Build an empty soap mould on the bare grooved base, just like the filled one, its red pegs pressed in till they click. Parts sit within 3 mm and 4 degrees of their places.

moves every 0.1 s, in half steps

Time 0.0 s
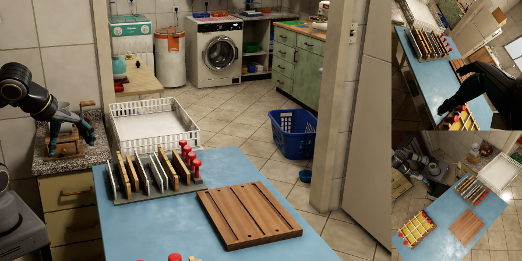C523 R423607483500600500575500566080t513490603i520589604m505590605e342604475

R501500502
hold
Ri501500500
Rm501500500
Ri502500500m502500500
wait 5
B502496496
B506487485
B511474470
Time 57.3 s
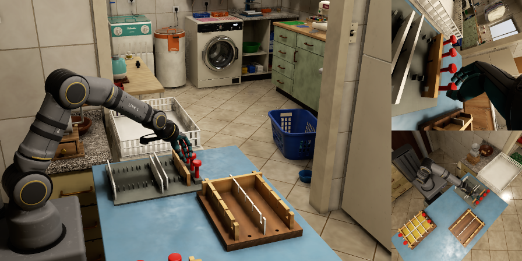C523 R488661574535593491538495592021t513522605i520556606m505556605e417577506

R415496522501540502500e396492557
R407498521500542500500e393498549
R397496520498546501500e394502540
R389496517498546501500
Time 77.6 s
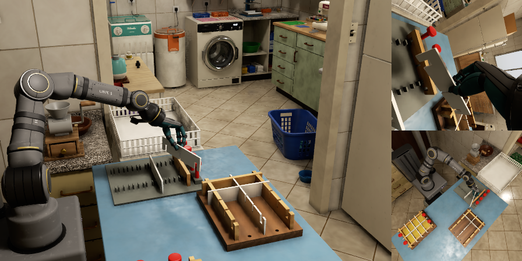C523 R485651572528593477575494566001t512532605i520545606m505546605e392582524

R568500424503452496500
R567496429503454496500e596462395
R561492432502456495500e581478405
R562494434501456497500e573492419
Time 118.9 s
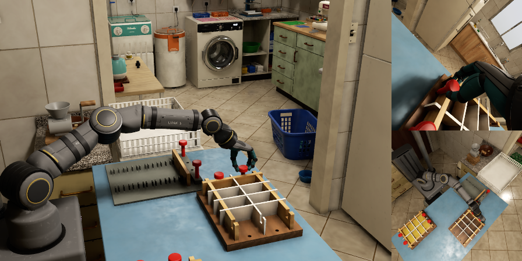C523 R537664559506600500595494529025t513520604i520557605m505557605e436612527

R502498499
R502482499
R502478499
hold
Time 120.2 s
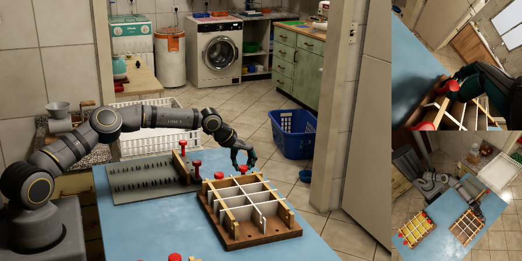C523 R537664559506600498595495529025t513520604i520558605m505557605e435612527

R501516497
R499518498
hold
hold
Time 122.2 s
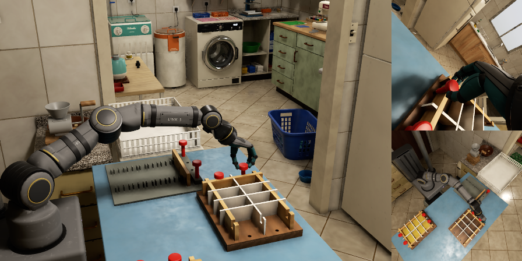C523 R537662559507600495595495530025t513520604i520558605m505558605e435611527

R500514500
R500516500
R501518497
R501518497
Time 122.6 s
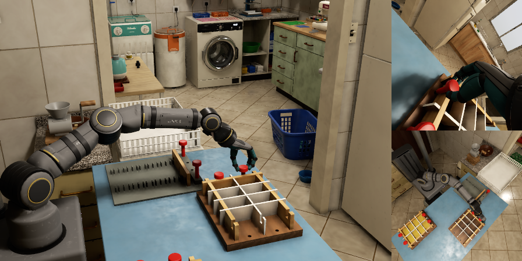C523 R537664560508600494595494530025t512520604i520558605m505557605e435612528

R501520497
hold
hold
hold
R502500499
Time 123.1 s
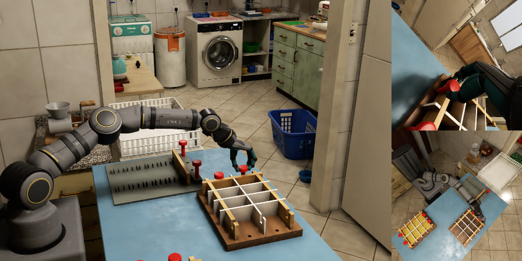C523 R537664559508600495595494530025t512520604i520557605m505557605e435613528

R502482499
R502480499
Rt502515497
hold
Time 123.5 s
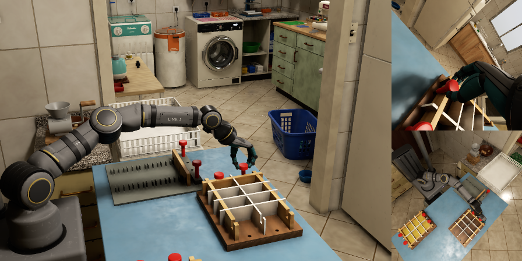C523 R537662560507600494595495529025t513520604i520558605m505558605e435612527

hold
R501498497
hold
R501500497498500501500
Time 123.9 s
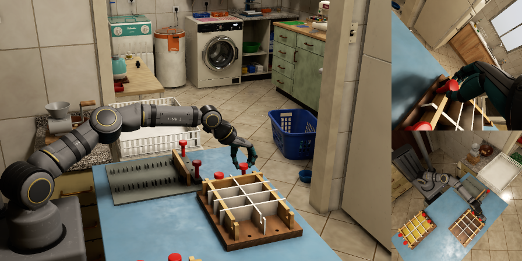C523 R537662560507600494595495529025t513520605i520558605m505558605e435612527

R501504497496500500500
R501510497
R501516497
R502518499
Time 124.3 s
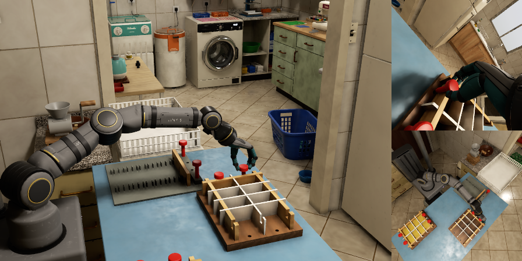C523 R538663559507599492595495530025t513520605i520558605m505558605e436613528

R501518497
R501518497
R501522497
hold
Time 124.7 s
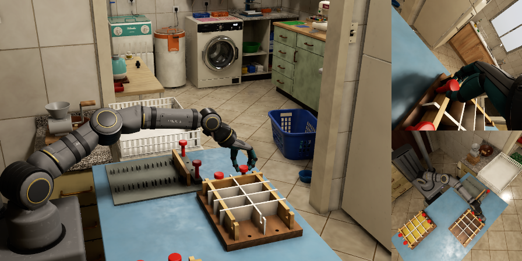C523 R538664559508599493595494530025t513520605i520558605m505557605e436613528

hold
hold
R502500499e502506504
R502484499
R502482499499500503500
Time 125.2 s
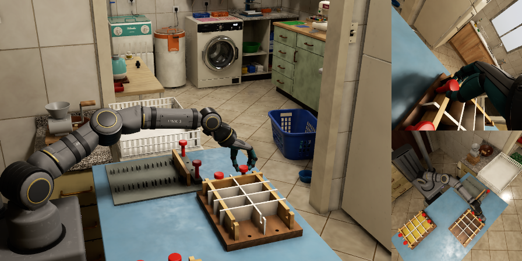C523 R538664559507599492595495530025t513520605i520558605m505558605e436614528

R501484497
hold
hold
hold
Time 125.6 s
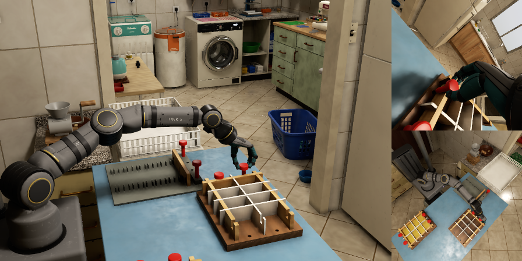C523 R538662559507599492595496530025t513520605i520558605m505558605e436613528

R502500499496500500500
R502504499493500499500
R502510499493500499500
R502514499
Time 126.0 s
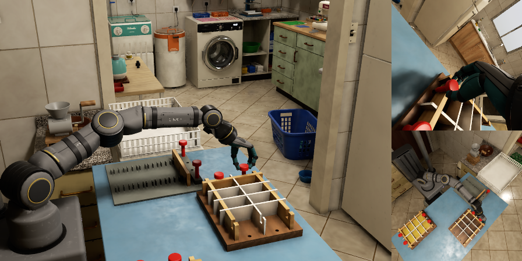C523 R538663559507599489595497530025t513520605i520558605m505558605e436615528

R500516500497500499500
R499516498
R499518498
R501520497
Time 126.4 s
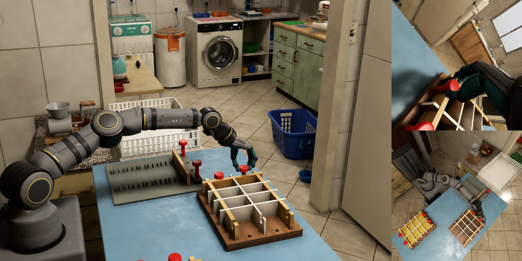C523 R538664559508599488595496530025t513520605i520558605m505558605e436615528

R502520499
hold
hold
R501500497
R501484497
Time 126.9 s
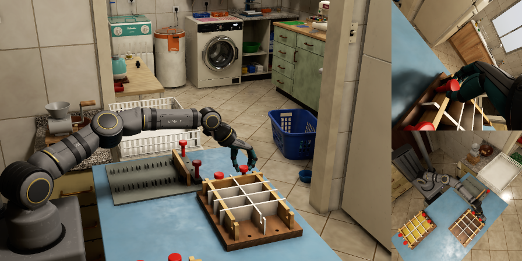C523 R538664559508599488595496530025t513520605i520558605m505557605e436615528

R503480496
hold
R501492497t500514496i500493499
hold
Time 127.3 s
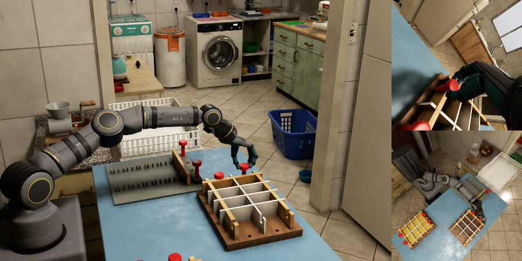C523 R538662559507599488595496530025t513520605i520558605m505558605e436615528

hold
R500502500495500498500
R500506500490500498500
R500510500488500499500
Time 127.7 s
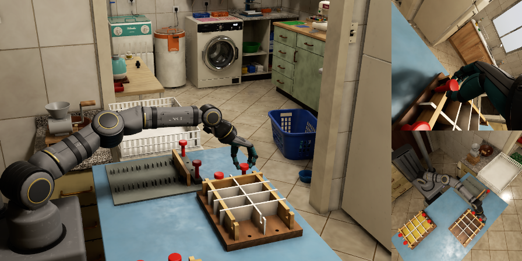C523 R538662560508599486595497530025t513520604i521558605m505558605e437615528

R499514498
R501516497
R501518497
R501520497
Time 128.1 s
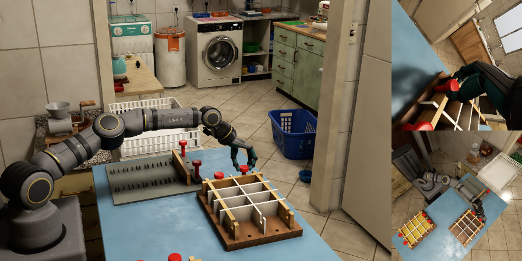C523 R538664559508598483595497530025t512521604i521558605m505558605e437617528

R501522497
hold
R502520499
hold
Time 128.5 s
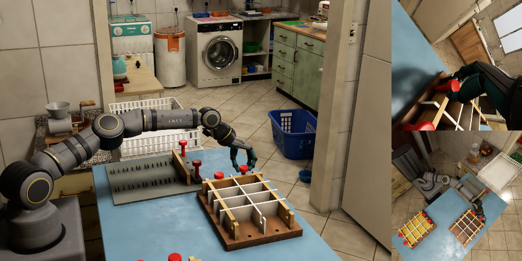C523 R538665560509598483595497530024t511520604i521557605m505558605e437617528

Rt503514497
hold
R503514496
R503498496
R503482496
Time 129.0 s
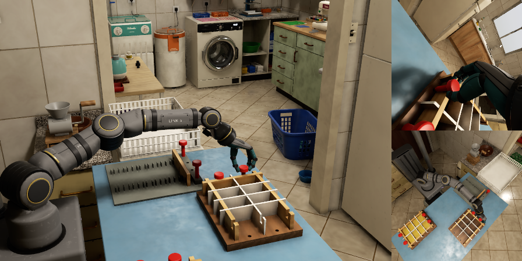C523 R538664559508598483595497530025t512520604i521558605m505558605e437617528

R502480499
hold
R499492498
hold
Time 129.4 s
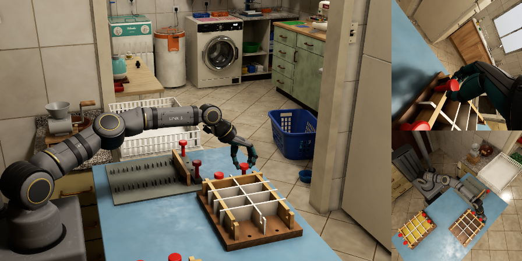C523 R538662559508598482595498530025t513520604i521558606m505558605e437616528

hold
R497502499i498492498
R496504500501500502500
R496508500
R497510499
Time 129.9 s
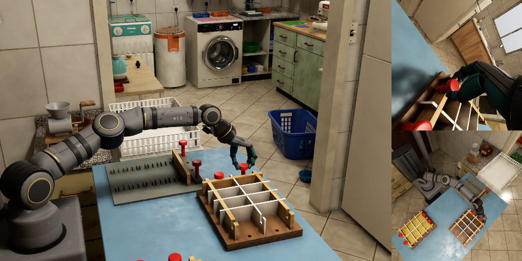C523 R537663560507598483595498530025t513520604i521558606m505558605e437616528

R499514498
R499516498
R501516497
R501514497
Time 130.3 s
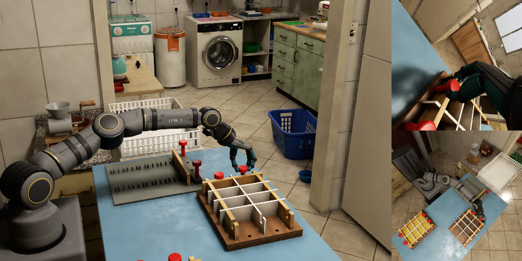C523 R537665560507598483595498530025t513520604i520558605m505558605e437617528

R501512497
hold
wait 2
R501502497t501507499i499496499m500497499
R501498497t499500500i500499500m500499500
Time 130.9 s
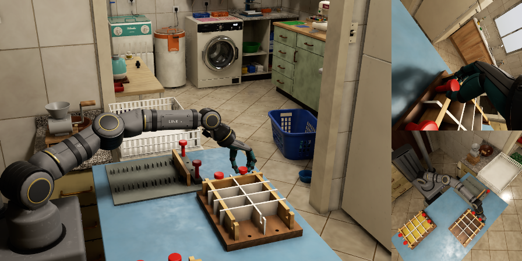C523 R537666560507598483595498530025t513520604i520558605m505558605e436617529

R501488497t500499500i500501500m500501500
R501476497t500499500i500502500m500502500
R497468495t500499500i500503500m500503500
R489468492t500498500i500503500m500503500
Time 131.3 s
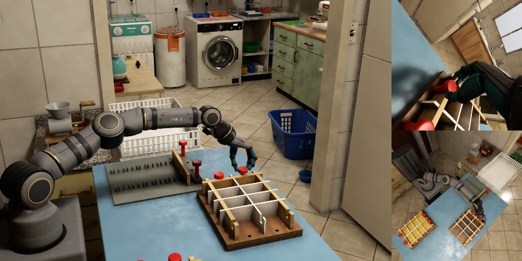C523 R537663559507598483595498530029t513518605i521560606m505560605e436616528

R473478483t500494500i500507500m500507500e462466522
R457490475
R460502476
R476514485498500501500
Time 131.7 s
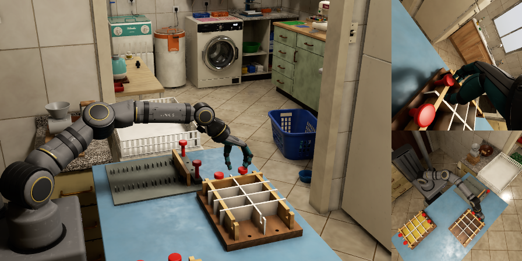C523 R531661556508598483595498530041t513513605i521567606m505566605e429609532

R492528493
R501538497
R499536498
hold
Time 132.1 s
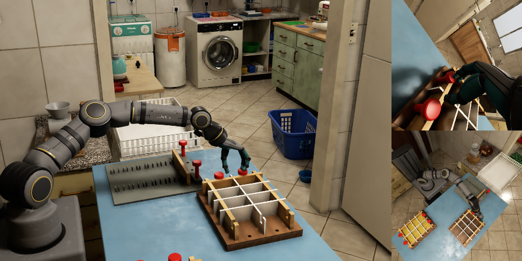C523 R531663556509598483595496530042t513512605i520567605m505567605e428609533

R501514497
R501500497i500499501
R501490497
R503484496
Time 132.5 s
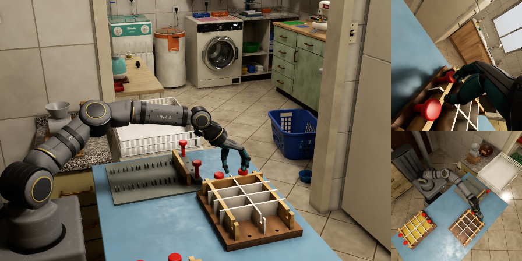C523 R530663556508598483595497530042t513512605i520567606m505567605e427609533

R503484496
R501488497
Ri500500499
R499498498
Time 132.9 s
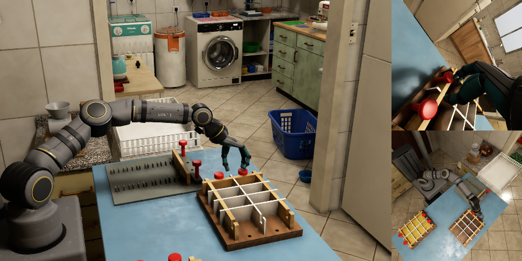C523 R531661556507598482595499530042t513512605i520566606m505567605e428608532

hold
hold
R479488520497500499500t500503500i500498500m500497500
R454478542494500497500t500505500i500496500m500495500
R425478568489500497500t500505500i500495500
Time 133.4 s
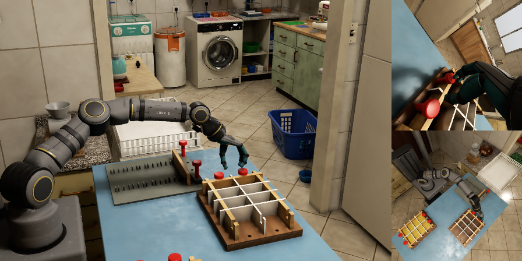C523 R528660558508598481595498530038t513514605i520564605m505564605e425608534

R411486580486500494500t500505500i500496500m500495500
R403496587484500495500t500504500i500496500m500495500e419520547
R401500590483500493500t500504500i500496500m500495500
R401500590483500493500t500504500i500496500
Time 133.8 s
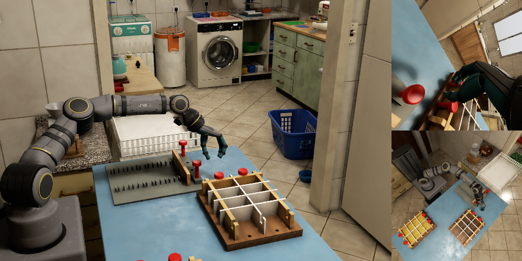C523 R512658572511596473595498530027t513519605i520559605m505558605e411609541

R401500590483498493500t500504499i500499500m500498499
R402500589484498495500t500502500i500499500m500499500
R404502589484500495500t500503499m500498499
R407516585484500495500t500507498i500497499m500496499
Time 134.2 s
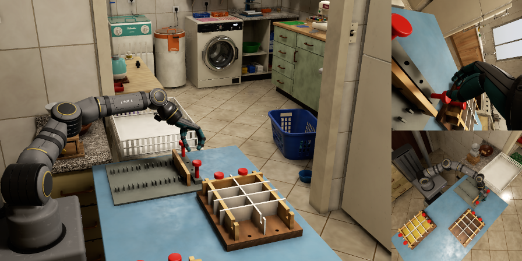C523 R494658588515592464595497531022t513522604i520557605m505556605e402615545

R416532576484500495500t500501500i500501500m501500500
R440550554t500504499i500498500m500499500
R469556527495500498500t500496501i500501501m500503501
R490544507498500501500
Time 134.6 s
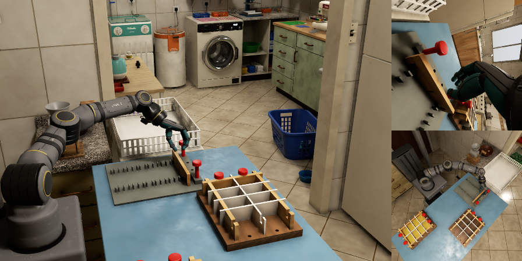C523 R483665598518588457595496531017t513526603i520556605m505555605e400622547

hold
R502506499
hold
hold
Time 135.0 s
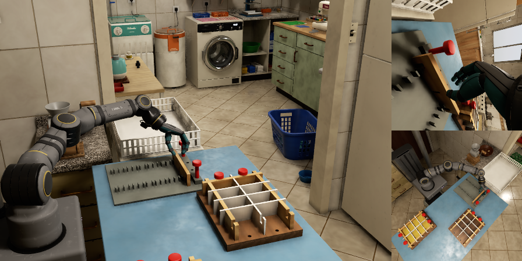C523 R482668598517588457595497532022t513522604i520557605m505557605e400623547

R503510496
R503520496
R503528496
R502526499
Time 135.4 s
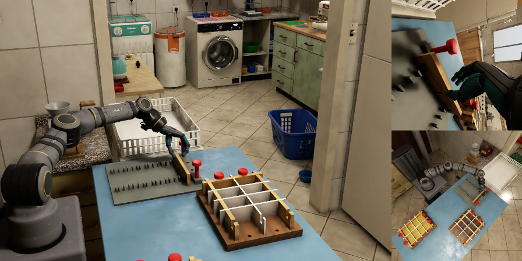C523 R483671598517588457595497532022t513522604i520557605m505557605e400625547

R502524499e502522504
R502522499e498520501
hold
hold
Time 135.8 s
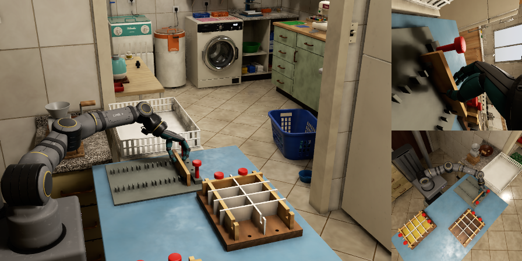C523 R483675598517588457595497532022t513522604i520557605m505557605e400628548

hold
hold
Rt500504500i500495500m500495500
hold
Rt500504500i500494500m500495500
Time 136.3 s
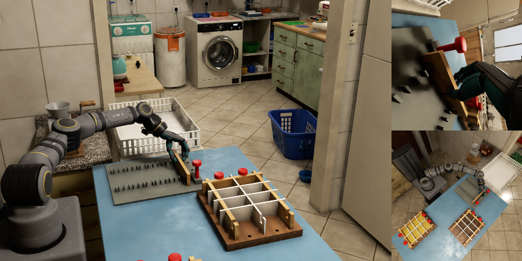C523 R483675598517588457595497532015t513525604i520553606m505553605e400628548

Rt500503500i500494500m500495500
Rt500503500i500494500m500495500
Rt500503500i500494500m500495500
Rt500499500i500499499m500495500
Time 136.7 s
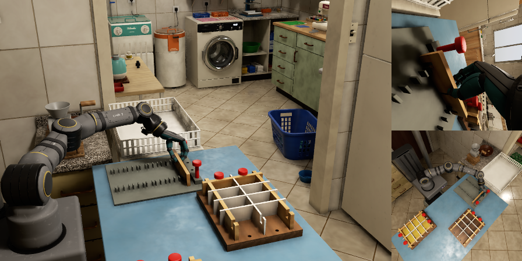C523 R483675598517588457595497532009t513526605i520548606m505548606e400628548

Rt500503499i500497499m500499499
Rt500508497i499496498m500499498
Rt500509498i499497499
R501492497i499496499m500498499
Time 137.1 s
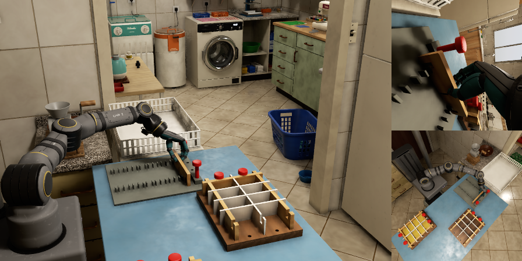C523 R483675598517588457595497532008t513527604i520548606m505549605e400628548

R501476497m500497499
R501450497m500496499
R500418500t501506498
R507398487500498500500
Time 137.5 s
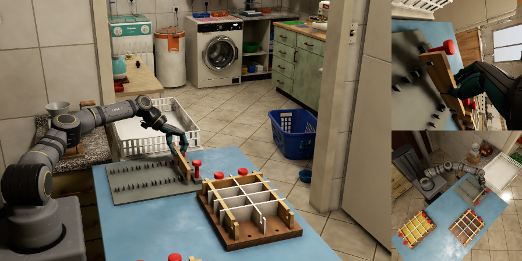C523 R483666598518588457595497532008t513527604i520548606m506548605e400624547

R517388468500492500500
R531404439500482500500
R543432414497468499500
R552466396497458499500e451418471
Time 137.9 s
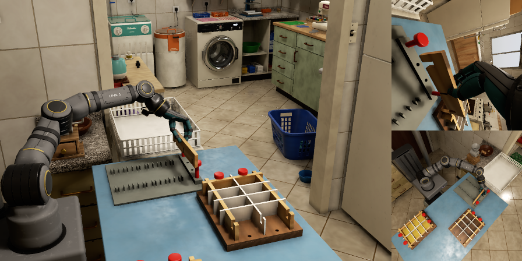C523 R488651588523588459590497543008t513527604i520548606m506548605e395612545

R556488387498454496500
R557498384499452498500
R557500384499452498500
R557502384497452499500
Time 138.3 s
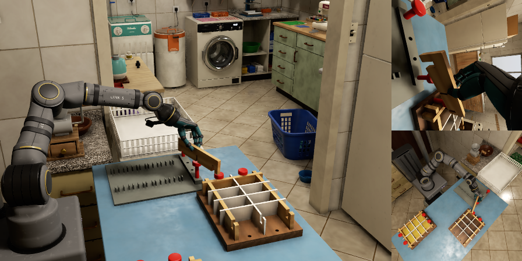C523 R498650572533588466577496564008t513527604i520548606m506548605e394595536

R557502384499452498500
R555502390499452498500
R552496396499454498500
R550492402498456496500e579458371
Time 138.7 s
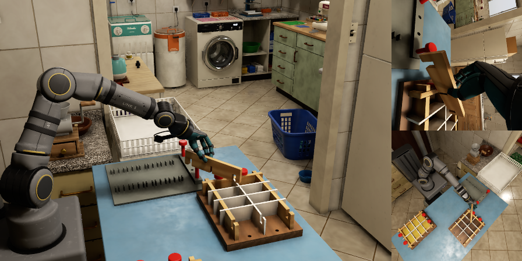C523 R508651553542588476556496583008t513527604i520548606m506548605e409578514

R548492402498458496500
R552494401501456497500
R555496394501454497500
R560496390501452497500
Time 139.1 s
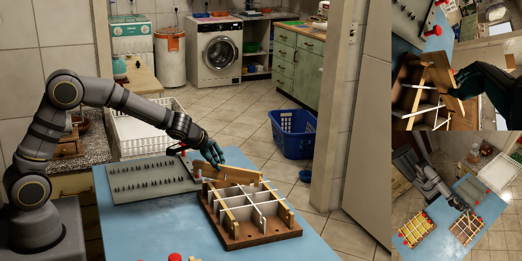C523 R518650535549587488530496595008t513527604i520548606m506548605e420576497

R561500387499450498500
R561500384499450498500
R561500384499450498500
R561500384499452498500
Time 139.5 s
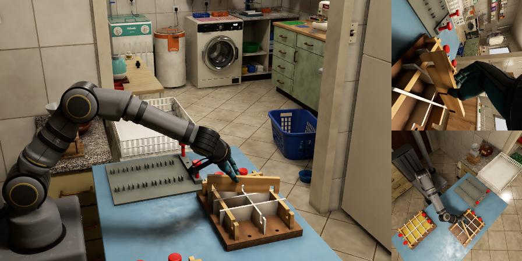C523 R529650516551586503501496600008t513527604i520548606m506548605e432581489

R559506388499452498500
R556514392499454498500
R544528412499460498500
R530540437499470498500t502507498
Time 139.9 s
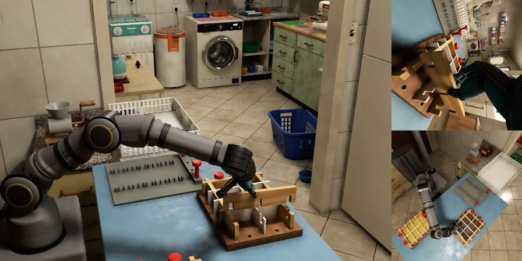C523 R538653499549586516475497597008t513527604i520548606m506548605e447597480

R516534467
R507518487502492499500
hold
hold
